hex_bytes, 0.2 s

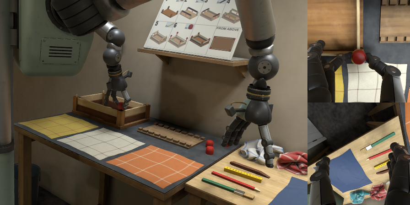R 290 312 825, 0 100 0, -47 0 88, 126, tips 0 -75 145, 23 74 147, 0 74 147, -23 74 147. L -113 366 1405, 20 94 27, 75 3 -67, 23, tips 0 21 144, 23 -77 145, 0 -19 146, -23 -81 144. Base. Camera 480, 2 24 97, 100 -9 0

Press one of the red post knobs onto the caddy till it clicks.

8008008008008008000008008008008008008008008008008008008007F880281C800800800F09800800800800800800800800800800800800800800800
